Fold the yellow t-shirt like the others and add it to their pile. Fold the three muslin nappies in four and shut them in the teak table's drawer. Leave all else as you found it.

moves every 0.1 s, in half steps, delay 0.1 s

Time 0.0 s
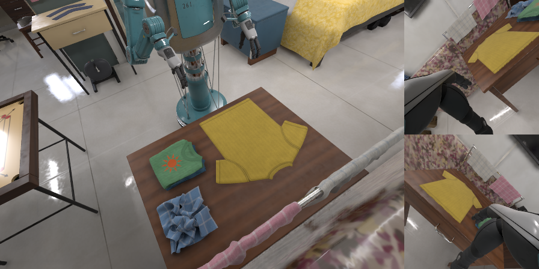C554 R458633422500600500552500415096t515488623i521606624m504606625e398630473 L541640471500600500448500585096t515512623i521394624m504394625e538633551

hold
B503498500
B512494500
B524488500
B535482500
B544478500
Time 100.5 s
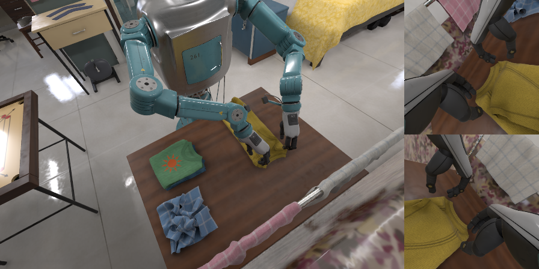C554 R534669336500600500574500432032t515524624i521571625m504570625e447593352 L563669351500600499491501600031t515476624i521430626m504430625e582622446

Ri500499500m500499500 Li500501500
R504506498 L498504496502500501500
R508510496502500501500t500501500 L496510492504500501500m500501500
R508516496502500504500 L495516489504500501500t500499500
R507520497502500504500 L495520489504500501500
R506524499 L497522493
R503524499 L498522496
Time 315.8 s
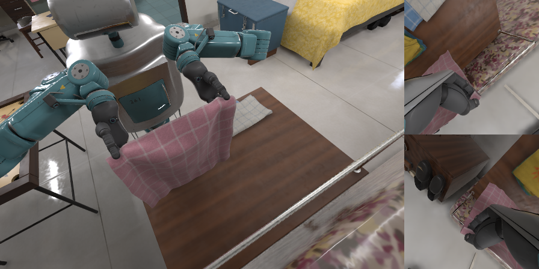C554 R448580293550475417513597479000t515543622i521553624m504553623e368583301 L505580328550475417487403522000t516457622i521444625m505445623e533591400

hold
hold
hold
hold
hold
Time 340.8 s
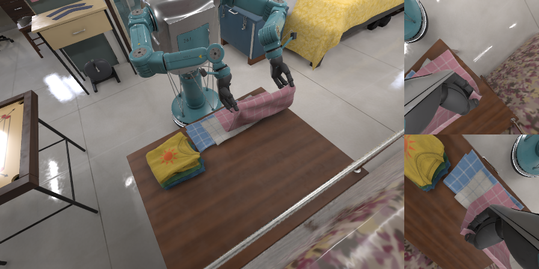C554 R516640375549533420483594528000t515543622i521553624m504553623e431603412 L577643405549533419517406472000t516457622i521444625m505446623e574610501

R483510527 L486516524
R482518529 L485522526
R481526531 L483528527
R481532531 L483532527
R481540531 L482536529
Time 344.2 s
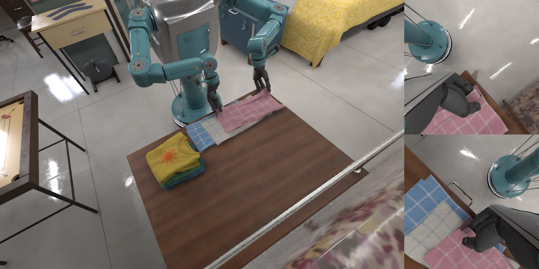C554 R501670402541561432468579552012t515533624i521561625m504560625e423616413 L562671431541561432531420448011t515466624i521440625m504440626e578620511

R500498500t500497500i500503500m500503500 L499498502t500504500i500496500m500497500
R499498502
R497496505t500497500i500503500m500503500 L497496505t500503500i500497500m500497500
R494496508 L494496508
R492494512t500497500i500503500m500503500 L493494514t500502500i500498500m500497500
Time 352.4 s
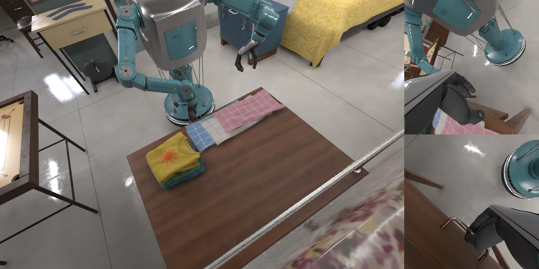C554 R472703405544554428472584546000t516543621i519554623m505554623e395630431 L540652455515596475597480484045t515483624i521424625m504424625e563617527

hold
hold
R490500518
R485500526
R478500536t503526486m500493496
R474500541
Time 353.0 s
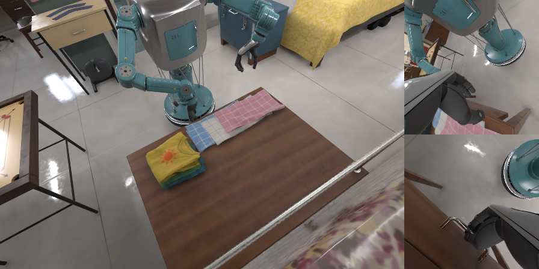C554 R471703406544554428472584546000t516543621i521554623m504553623e395630431 L540652455515596475597480484045t515483624i521424625m504424625e563617527

R472500544
R471500546
R469500549
R468500551
R466500552
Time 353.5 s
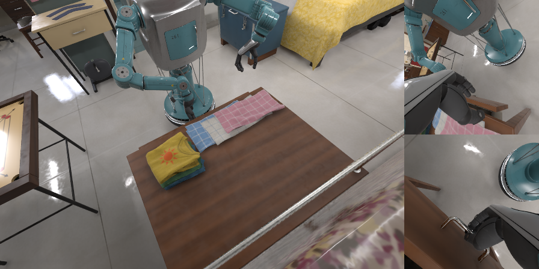C554 R466703414544554428472584546000t516543621i521553623m504553623e390631432 L540652455515596475597480484045t515483624i521424625m504424625e563617527

R465500554
R463500554
R464500553
R464500553e481502504
R465500551
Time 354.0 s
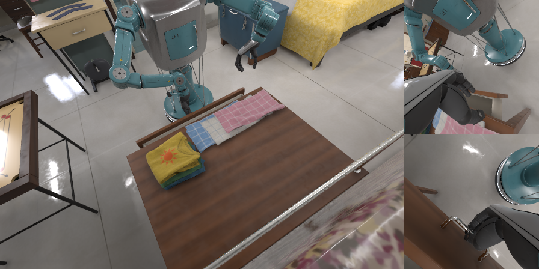C554 R460703424544554428472584546000t516543621i521553623m504553623e385632433 L540652455515596475597480484045t515483624i521424625m504424625e563617527

R466500549
R467500548
R468500543
R469500542
R472500537
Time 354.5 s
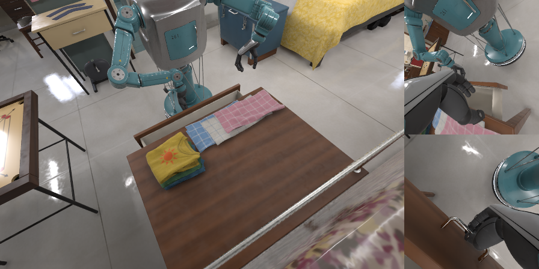C554 R455703433544554428472584546000t516543621i521553623m504553623e382633434 L540652455515596475597480484045t515483624i521424625m504424625e563617527

R475500533
R480500525
hold
hold
hold
R480500525
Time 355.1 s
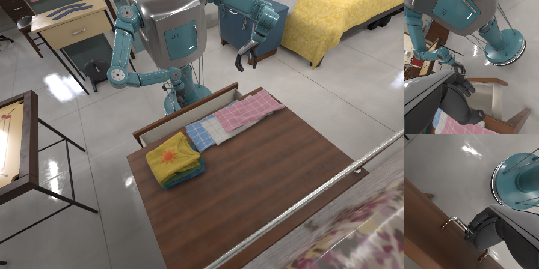C554 R453703436544554428472584546000t516543621i521553623m504553623e381634435 L540652455515596475597480484045t515483624i521424625m504424625e563617527

R473500535
R469500542
R470500540
R470500540
R470500540
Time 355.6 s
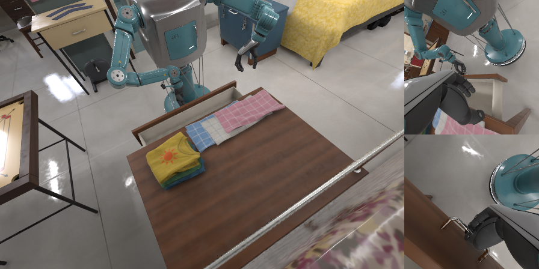C554 R450703441544554428472584546000t515543621i521553623m504553623e379635436 L540652455515596475597480484045t515483624i521424625m504424625e563617527

R469500542
R471500538
R477500530
hold
R485500514
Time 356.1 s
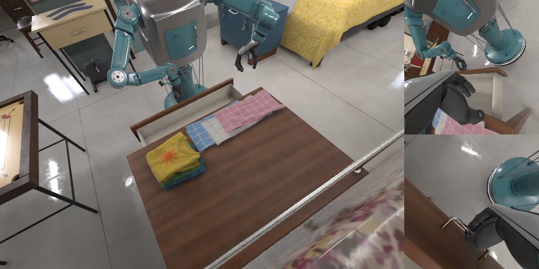C554 R447703447544554428472584546000t515543621i521553623m504553623e377637438 L540652455515596475597480484045t515483624i521424625m504424625e563617527

hold
hold
R481500521
R475500529
R472500537
R472500537
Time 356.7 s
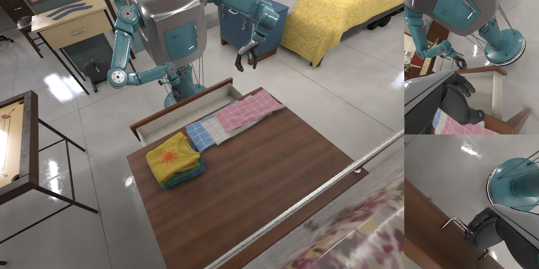C554 R446703449544554428472584546000t515543621i521553623m504553623e377638438 L540652455515596475597480484045t515483624i521424625m504424625e563617527

R472500534
R473500532
R472500534
R472500534
R476500527
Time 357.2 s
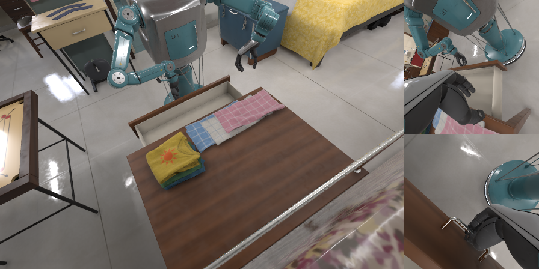C554 R442703455544554428472584546000t515543621i521553623m504553623e376640440 L540652455515596475597480484045t515483624i521424625m504424625e563617527

hold
hold
hold
R482500519
R477500526
R473500532
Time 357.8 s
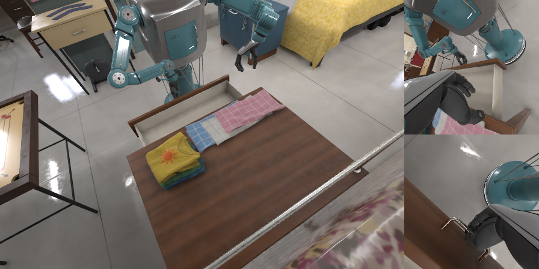C554 R441703457544554428473584546000t515543621i521553623m504553623e375640441 L540652455515596475597480484045t515483624i521424625m504424625e563617527

R473500532
R473500532
R474500531
R473500532
R474500531
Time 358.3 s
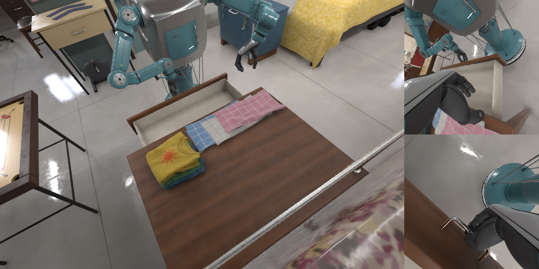C554 R438703462544554428473584546000t515543621i521553623m504553623e374642442 L540652455515596475597480484045t515483624i521424625m504424625e563617527

hold
R481500516
hold
hold
R488498511504500505500t502514494i499491496m501496498
R489498509507500507500t501500500i500499500m500499500
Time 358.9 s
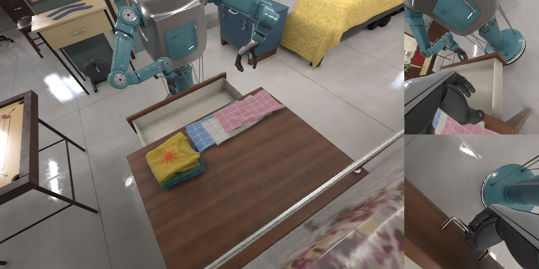C554 R437703463544554428472584546000t515543621i521553623m504553623e374643443 L540652455515596475597480484045t515483624i521424625m504424625e563617527

R490498508510500507500t500499500i500501500m500501500e504488491
R492496504510500507500t500501499i500500499m500500499e502488489
R496496502508500506500t501503499i500500499m500500499
R499496502508500506500t501503499
R499496502508498506500t501496499i500506500m500507499
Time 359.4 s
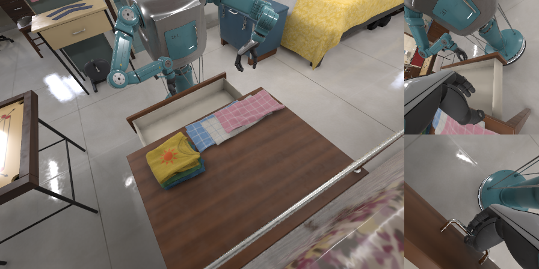C554 R436703464541561432468579553002t514539623i521556623m504556624e374641441 L540652455515596475597480484045t515483624i521424625m504424625e562617527

R499496502508498506500t501496500i500506501m500506500
R498494503512500508500t501490501i500511501m500510500
R499492502516500509500t501491502i500507502m500506502
R498486503519500511500t500494502i500502501
R495482507518500512500
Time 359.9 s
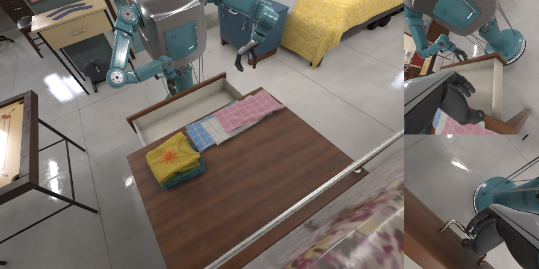C554 R436702465537571440463570561023t515529624i521567625m504566625e375639439 L540652455515596475597480484045t515483624i521424625m504424625e563617527

R494480508518500512500
R495478507521500512500
R497474501523500509500 L501500498
R499468497524498504500 L502502497
R502460494526498501500i500501500 L504502491
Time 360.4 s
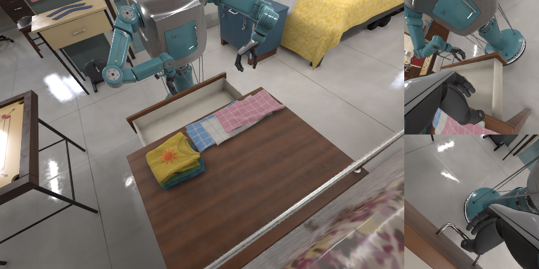C554 R434696467530584455457554573024t515528625i521566625m504567625e375634436 L540652455515596475597480484045t515483624i521424625m504424625e563617527

R502454494530498499500 L506504487
R502452494530498499500 L510504485
R503452492528500498500t500499500 L510504485500498500500
R506454492526508501500 L510504485501494503500
R508458491523516506500t500498500i500502500m501501500 L510504485504490505500
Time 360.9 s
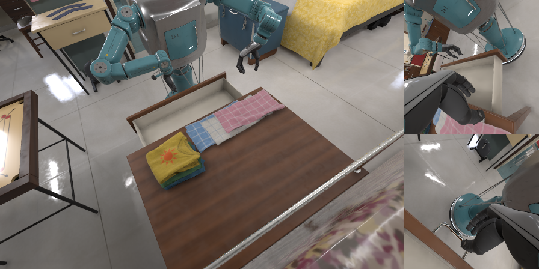C554 R435685466531592478457534584024t515527625i521566625m504567625e369624434 L542653452515596475597481485045t515483624i521424625m504424625e561617524

R515462489518524510500 L510504485505484506500
R519464486515532513500t500498500i500502500m500502500 L507504486506480509500
R526464484514534515500t500498500i500502500m500503500 L507504486506480509500
R530466482514534515500t500498500 L509506487506480509500
R535468478514534515500t500497500i500503500m500504500 L510506485506480509500
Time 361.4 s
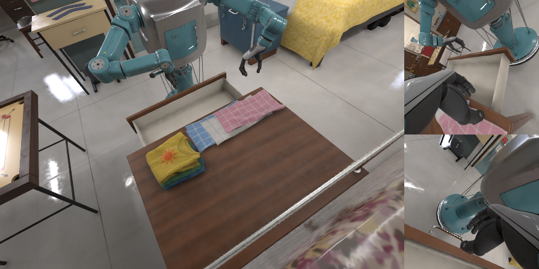C554 R439675463518598487478517596030t515525625i522569625m504569625e371620432 L544654448512598482599488499045t515483624i521424625m504424625e559617521

R536472476514534515500i500502500m500502500e527488489 L509504487506478509500
R538474477513534514500t500496500i500504500m500503500 L509504487507478507500
R536478479514534512500t500498500i500502500m500501500 L508504488507480507500
R536482479512532511500t500497500i500502500m500502500 L505504489504482508500
R537486482509528508500i500501500m500502500 L504502491503484507500
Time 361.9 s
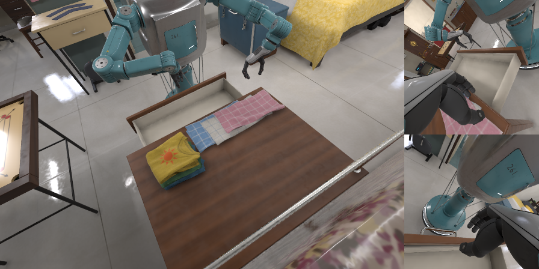C554 R448668457503600497508502600037t515521625i522573625m504573626e378618429 L546655445507599490598495518045t515483624i521424625m504424625e557616519

R537490485504524505500i500502500 L506504492502488504500
R538490487502520501500t501498500m500502500 L505504493502492501500
R541490490500520500500 L505504493502494501500
R545490492498520499500 L503502492502494501500
R546492493498520499500t500499500 L504502491502492501500
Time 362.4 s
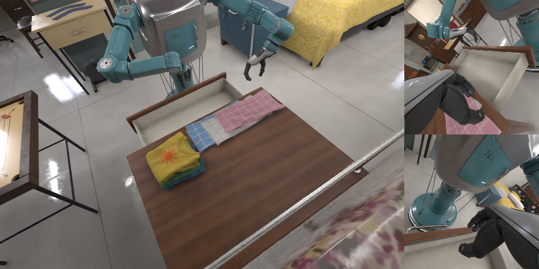C554 R458665453499600500528500596042t515518625i522575625m504576626e384618428 L547656443504600493596498527045t515483624i521424625m504424625e556617518

R548492494498518499500i500501500m500501500 L504504491502492501500
R551492496500518500500 L503504492502494501500
R553492498501520498500t500499500e534494497 L503502492502494501500
R556492497501520498500 L503502492502492501500
R557492498498518499500t500499500i499501500m500501500 L501504491502492501500
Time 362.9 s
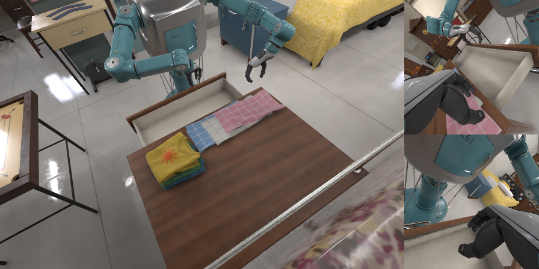C554 R472663452500600500545500589044t515517625i522576625m504577626e392618427 L548657441504600495594498533045t515483624i521424625m504424625e555616516

R559494502498518499500 L500504493502494501500
R563494504500520500500t500499500i500501500 L500502493502494501500i500499500m500499500
R565496504500520500500 L502502494502492501500
R568496503500520500500i500501500 L502504494502492501500
R569496506498520499500 L502504494502492501500
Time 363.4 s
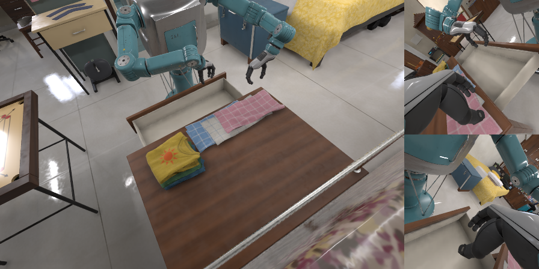C554 R488661452499600500559500580046t515516625i521577625m504578626e405617427 L548658439503600497592499539046t515483624i521423625m504423625e554616514

R572494508498518499500e554490510 L500502493502494501500t500501500
R575494508498518499500e557488513 L500502493502494501500
R576496509501520498500t500499500m500501500e559490516 L499502494501492503500
R578498510501520498500 L499504494501492503500
R580498511500520500500 L499502494502494501500i500499500m501499500
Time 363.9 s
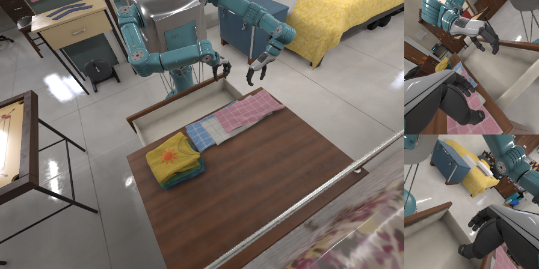C554 R508660454500600500573500569047t515516625i521578625m504578626e420615430 L548659437501600498589500545046t515484624i521423625m504423625e553616514

R581498512498520499500 L496502495502494501500
R583498514498518499500 L496502495502492501500
R585498515498518499500e570484543 L498502496502492501500
R580498514501518498500e567472544 L498502496502494501500
R552498509499512497500e541476528 L498500499500496500500
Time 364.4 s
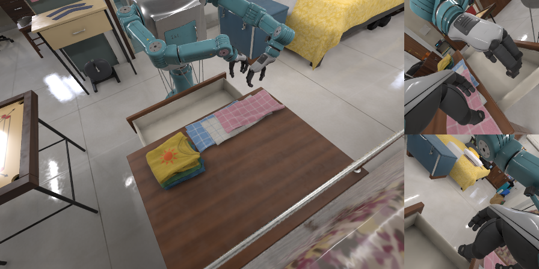C554 R529660457499600500583501555048t515516625i521578625m504578626e438613439 L547659436500600500586500551047t515484624i521422625m505422625e553617513

hold
L500500500
hold
R500500500500500500500
hold
hold
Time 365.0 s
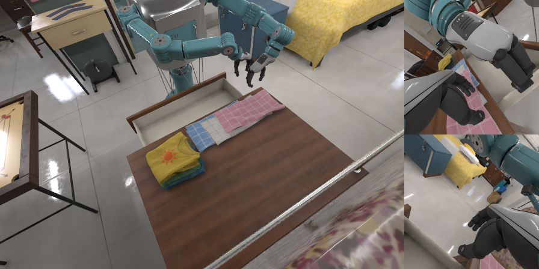C554 R534659457500600500585500552048t515516625i521578625m504578626e444610443 L547659436500600500585500552047t515484624i521422625m505422625e553617514

B504500500
B515501500
B531502500
B544503500
B552504500
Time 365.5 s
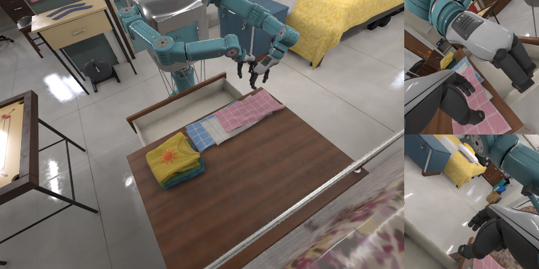C554 R539659450500600500585500552048t515516625i521578625m504578626e447609437 L552659429500600500586500552047t515484624i521422625m505422625e557617508

B555504500
B552503500
B543502500
B530502500
B514501500
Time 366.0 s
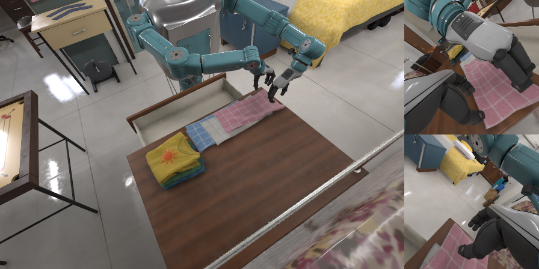C554 R555660427500600500585500552048t515516625i521578625m504578626e463610415 L568660406500600500586500552047t515484624i521422625m505422625e573617485

hold
hold
hold
hold
hold
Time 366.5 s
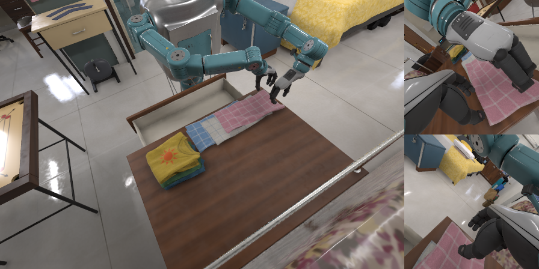C554 R556659426500600500585500552048t515516625i521578625m504578626e465609412 L569659405500600500586500552047t515484624i521422625m505422625e575617482

hold
R503512499m500499500 L501512503i500501500m500501500
R507528500t500501500 L501528503t500499500i500502500m500502500
R509538501i500499500 L502538504t500495500i500503500m500501500
R509540501501500498500i500499500 L501540506499500502500t500498500i500502500m500502500
